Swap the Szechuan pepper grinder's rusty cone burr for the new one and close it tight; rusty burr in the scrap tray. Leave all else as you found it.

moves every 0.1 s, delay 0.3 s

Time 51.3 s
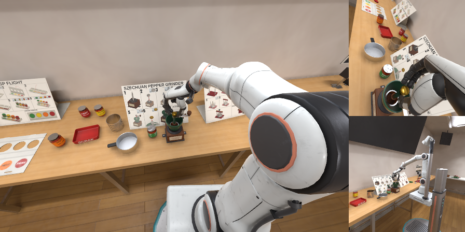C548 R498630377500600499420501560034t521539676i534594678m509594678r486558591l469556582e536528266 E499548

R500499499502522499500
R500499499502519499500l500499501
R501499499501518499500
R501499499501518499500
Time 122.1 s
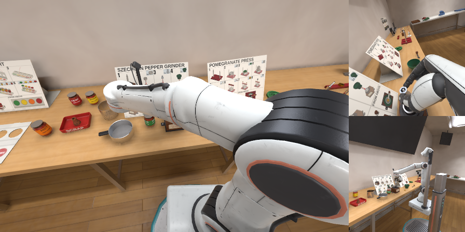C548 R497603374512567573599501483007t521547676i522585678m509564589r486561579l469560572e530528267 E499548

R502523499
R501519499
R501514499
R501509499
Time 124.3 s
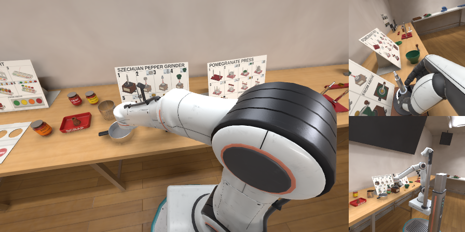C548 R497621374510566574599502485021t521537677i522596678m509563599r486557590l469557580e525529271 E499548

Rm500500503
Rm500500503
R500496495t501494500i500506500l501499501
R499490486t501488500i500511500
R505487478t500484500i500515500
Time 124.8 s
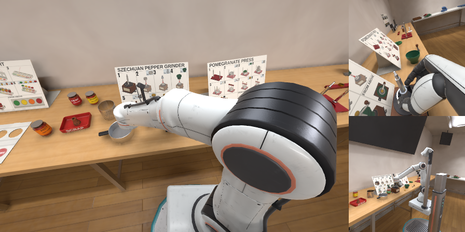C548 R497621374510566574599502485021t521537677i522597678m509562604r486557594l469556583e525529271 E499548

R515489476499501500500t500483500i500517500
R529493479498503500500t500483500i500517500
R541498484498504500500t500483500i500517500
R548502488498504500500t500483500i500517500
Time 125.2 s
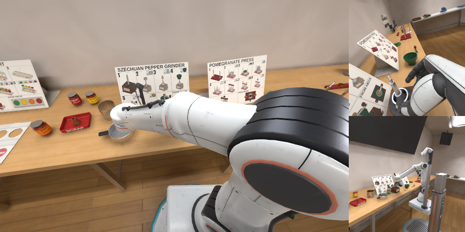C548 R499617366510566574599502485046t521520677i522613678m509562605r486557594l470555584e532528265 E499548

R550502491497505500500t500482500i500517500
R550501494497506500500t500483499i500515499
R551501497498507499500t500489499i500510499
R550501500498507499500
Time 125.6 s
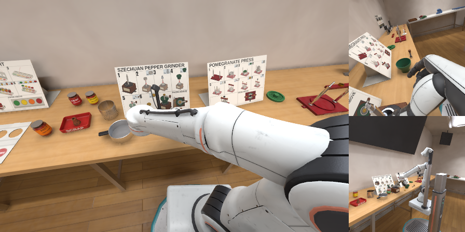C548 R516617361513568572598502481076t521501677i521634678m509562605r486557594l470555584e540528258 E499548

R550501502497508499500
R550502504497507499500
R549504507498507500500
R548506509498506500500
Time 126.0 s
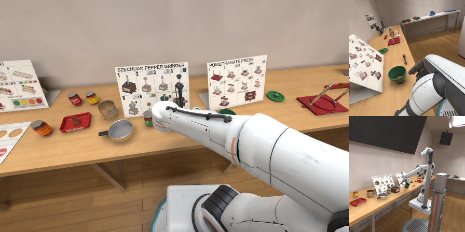C548 R541618360519572567596501471096t521486676i521646677m509562605r486557594l470555584e546529247 E499548

R547508512498505499500
R540507511499505499500
R530505508499504499500
R519503505
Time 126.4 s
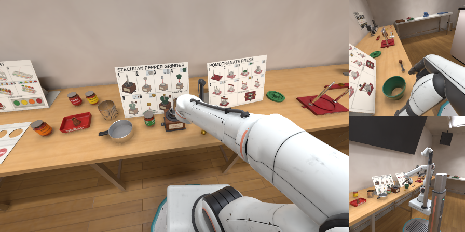C548 R559620364523574563594501465096t521486676i521646677m509562605r486557594l470555584e543530244 E499548

R508501502
hold
hold
R500500500500501500500
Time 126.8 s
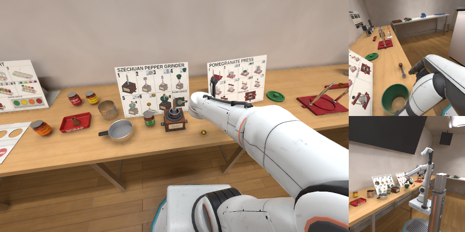C548 R571622367525575561592500462096t521486676i521646677m509562605r486557594l470555584e539529247 E499548

hold
hold
hold
hold
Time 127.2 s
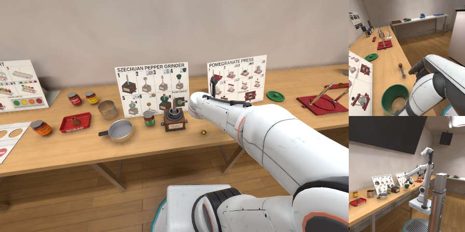C548 R571622367526575561592500461096t521486676i521646677m509562605r486557594l470555584e539529248 E499548

R500500500
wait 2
R503506508
R507512517
R509517521
R509517520
R506516513
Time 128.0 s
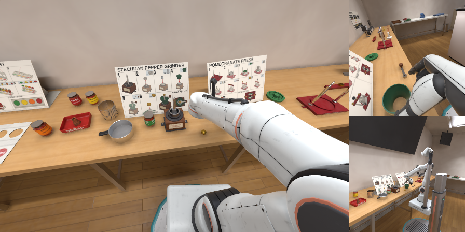C548 R572625370526575561592500461096t521486676i521646677m509562605r486557594l470555584e538528253 E499548

R503516506
R501514501
R500512500
R500506500
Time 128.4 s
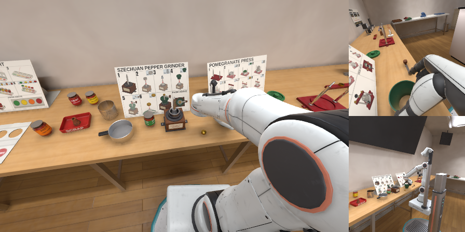C548 R574633376526575561592500461096t521486676i521646677m509562605r486557594l470555584e536528264 E499548

R500502499
hold
hold
Rt500505501i500497501
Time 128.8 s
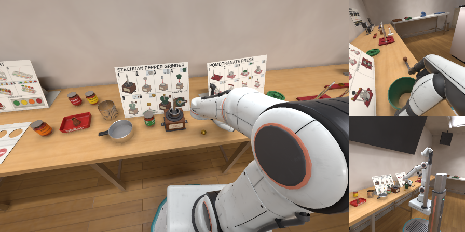C548 R574636376526575561592500461096t521486676i521646677m509562605r486557594l470555584e536528267 E499548

Rt500510501i500491501
Rt500513501i500488501
Rt500511500i500489500
Rt500510499i500490499
Rt500509499i500490499
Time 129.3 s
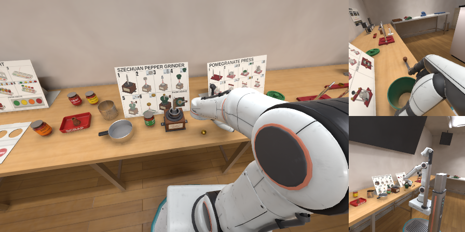C548 R574636376526575561592500461084t521494677i522638679m509562605r486557594l470555584e536528266 E499548

Rt500501500i500497500
Rt500505501i500496501m500500499r500500499
Rt501515501i501486501m500500495r500500496l500501497
Rt501525500i501476500l501501496
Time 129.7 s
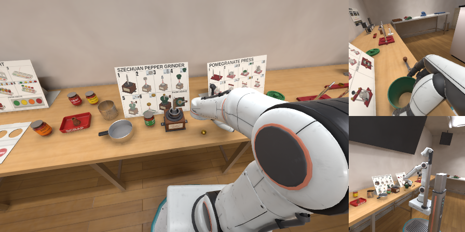C548 R574636376526575561592500461068t521505676i522627678m509562605r486557594l470555584e536528266 E499548

Rm500500495r500500496
Rt501526499i501474499m500500496r500500496l501501497
Rm500500496r500500496l501501497
Ri502475499m500500496r500501496l500501497
Rm500500496r500501496l500501497
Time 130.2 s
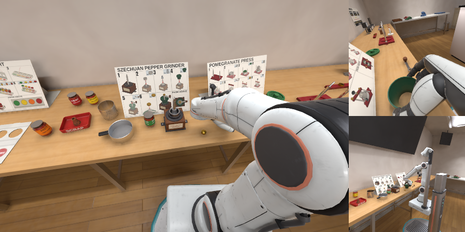C548 R574636376526575561592500461066t521507677i521625678m509562600r486557590l470556581e536528266 E499548

R500498500m500500496r500501496l500501497
R500487500m500500496r500501496l500501497
R497475498500499500500
R484468489500497500500m500501497r499502498l500501498
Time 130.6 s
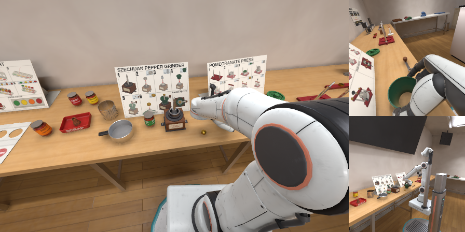C548 R574636376526575561592500461065t521507677i522625678m509562594r486558584l470558576e536528266 E499548

R470467481500496500500
R463469477500495500500
R460470478500493500500m500501499r500502498
R459470482500492500500
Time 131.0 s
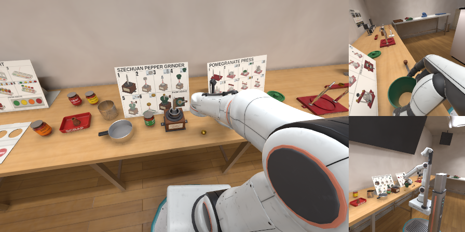C548 R569626373524575562593500464066t521507677i522625678m509563590r486559581l469559573e538528253 E499548

R457469486500492501500
R457470490500491501500
R456469493499490501500
R456468496499490501500
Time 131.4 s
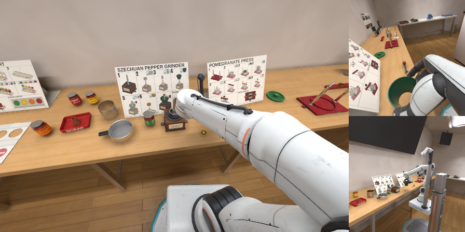C548 R551612364519574564596499473066t521507677i522625678m509564589r486561579l469560572e547531241 E499548

R456467498500490501500
R455467500500489500500
R456468502500489500500
R455468506500490501500
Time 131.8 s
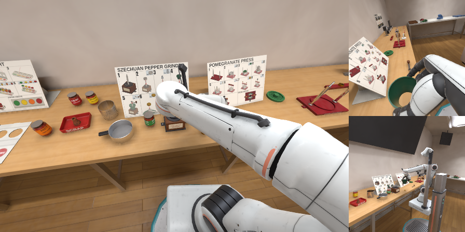C548 R532598361510575565599499486066t521507677i522625678m509564589r486561579l469560572e553532240 E499548

R456470510500491501500
R458474520501492501500
R465483528501494501500
R477502529
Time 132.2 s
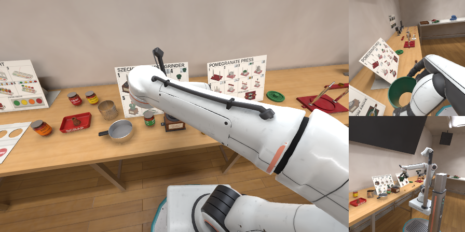C548 R512585362501575566600499500066t521507677i522625678m509564589r486561579l469560572e552530247 E499548

R488520525
R496532515
R500536505501500500500
R502537499
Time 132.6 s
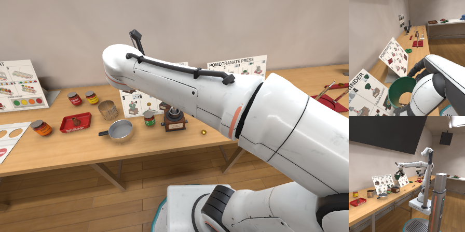C548 R499582373497575566600499506066t521507677i522625678m509564589r486561579l469560572e543528256 E499548

R501538499
R501533499
R501526499
R501514499
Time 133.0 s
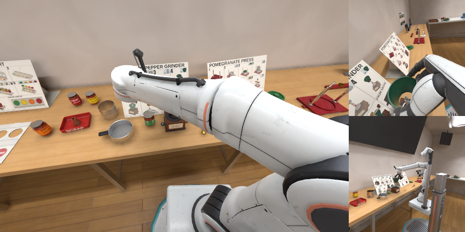C548 R498598375497575566600499506066t521507677i522625678m509564589r486561579l469560572e539528259 E499548

hold
hold
hold
hold
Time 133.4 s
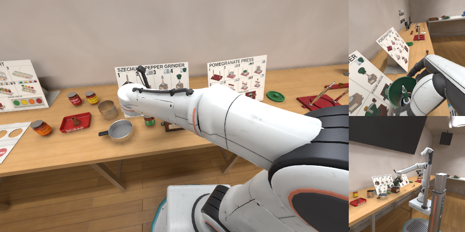C548 R498607375497575567600499506066t521507677i522625678m509564589r486561579l469560572e538528260 E499548

hold
R501501500500500501500t503526499
R500504500499500501500
R501504500
R501503500
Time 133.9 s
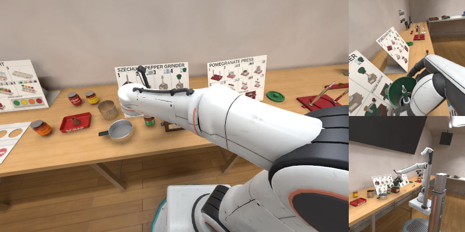C548 R498607375497575566600499506066t521507677i522625678m509564589r486561579l469560572e538528260 E499548

hold
R500501499
R500502500
R501502500
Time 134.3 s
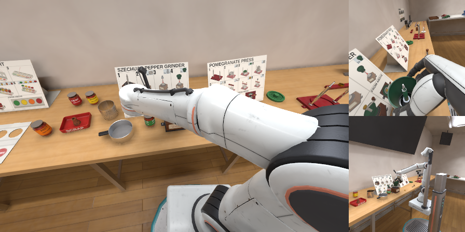C548 R498609375496575565600500506066t522507677i522625678m509564589r486561579l469560572e537528261 E499548

R501502500
R501501499
R501501499
hold
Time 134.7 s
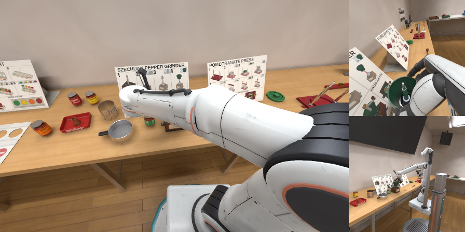C548 R498610375496576565600500506066t522507677i522625678m509564589r486561579l469560572e537528261 E499548

hold
hold
R501502500
R500504499
R500506499
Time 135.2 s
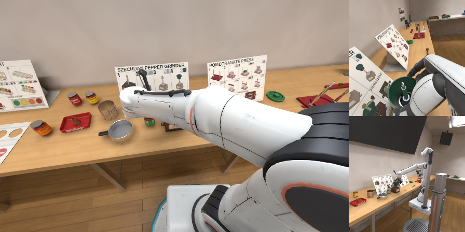C548 R498611375496575565600500506066t522507677i522625678m509564589r486561579l469560572e537528261 E499548

R500505499
hold
R501500499t501525499
hold
